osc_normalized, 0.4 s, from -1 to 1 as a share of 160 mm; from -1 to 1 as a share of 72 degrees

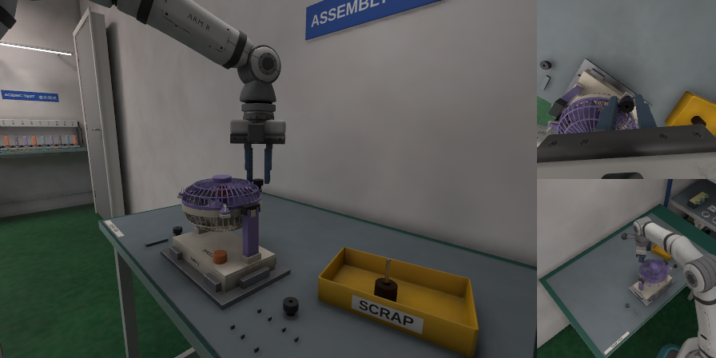R 558 -275 168, -1 0 -100, 46 -89 0, 26. Base. Camera 98 -593 275, 83 53 -19, 54 -84 1

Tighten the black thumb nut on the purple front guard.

[0.000, -0.028, 0.005, 0.001, 0.000, -0.635, 0.81, 0.000, 0.000, 0.000]
